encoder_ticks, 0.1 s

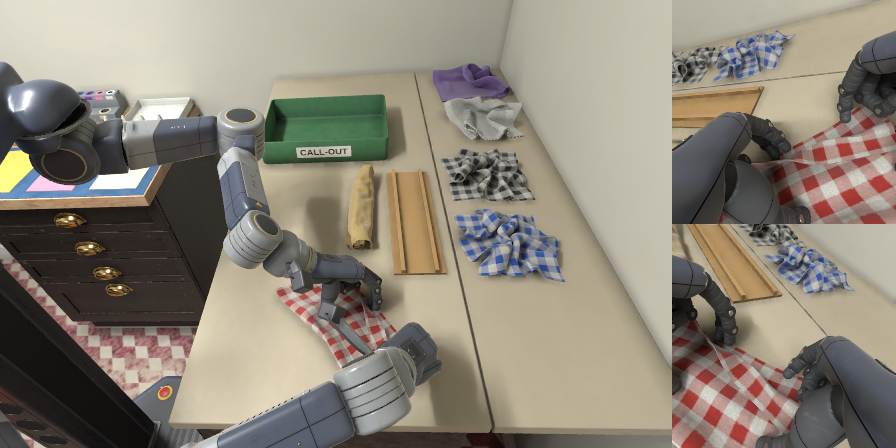R joints 23 74 -71 51 94 -63 -14, 637 -54 15, -21 27 -94, 76 65 1, 45, tips 15 5 124, 15 86 126, 7 44 75, -10 40 66, -21 39 60. L joints 19 79 -91 90 36 -84 111, 578 30 17, 20 -24 -95, -85 -52 -5, 60, tips 15 -10 124, 23 -84 126, 6 -84 125, -10 -40 66, -21 -39 59. Torso joints 565. Base. Camera 602 -388 641, -7 71 -70, 100 4 -7
2304,2892,1246,2634,3117,1335,1884,45,15,5,124,15,86,126,7,44,75,-10,40,66,-21,39,60,2261,2948,1018,3072,2458,1093,3310,60,15,-10,124,23,-84,126,6,-84,125,-10,-40,66,-21,-39,59,565,0,0,2048

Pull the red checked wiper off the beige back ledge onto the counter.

2306,2895,1248,2635,3117,1331,1885,44,15,7,124,15,86,126,7,44,75,-10,40,66,-21,39,60,2258,2948,1013,3072,2451,1091,3314,61,15,-9,124,23,-84,126,6,-85,125,-10,-40,67,-21,-39,60,565,0,0,2048
